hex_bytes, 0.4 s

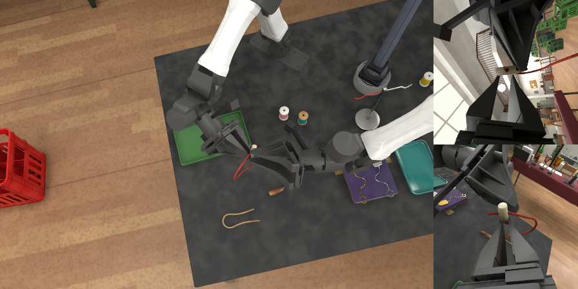R -22 914 333, 59 32 -74, -58 -47 -67, 11. L -7 888 318, -97 -21 -14, -9 82 -56, 21. Camera 1128, -10 93 37, 99 11 0

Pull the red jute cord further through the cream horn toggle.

800800800800800800E5C7C880E719807803802B7F
